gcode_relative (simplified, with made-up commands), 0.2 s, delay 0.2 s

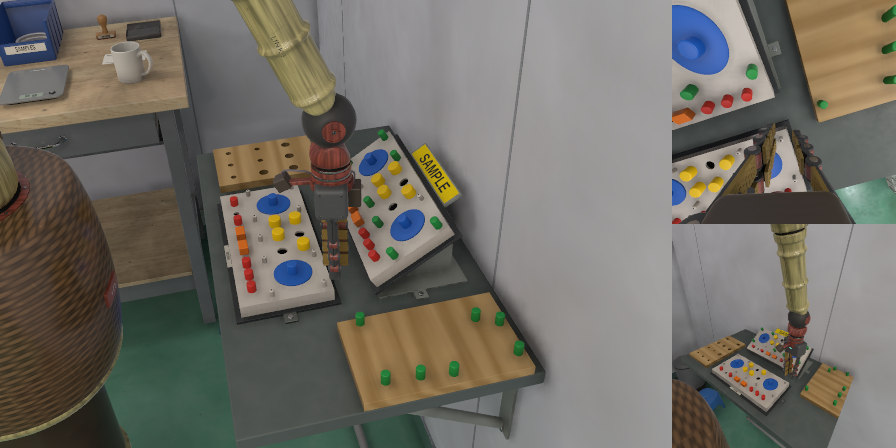R 564 82 92, -1 0 -100, -9 -100 0, 26. Base. Camera 547 -825 848, 2 80 -60, 100 -6 -4

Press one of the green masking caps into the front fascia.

G91 G1 X12.0 Y-25.4 Z-8.8
